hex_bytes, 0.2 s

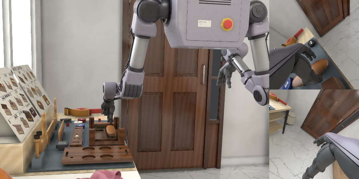R 508 145 1535, 0 100 0, -16 0 99, 96, tips 15 -12 123, 26 105 124, 5 106 125, -16 106 122, -40 102 103. L -136 379 1604, 1 100 -7, 16 -7 -98, 59, tips 15 -9 124, 24 -83 125, 5 -83 125, -11 -40 66, -27 -38 59. Base. Camera 438, 0 12 99, 100 -2 0

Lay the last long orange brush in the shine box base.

8008008008008008000008008008008008008008008008008008008008008008007FA7F987A8008008007818017E48007FB838800800838800800800800800800800800800800
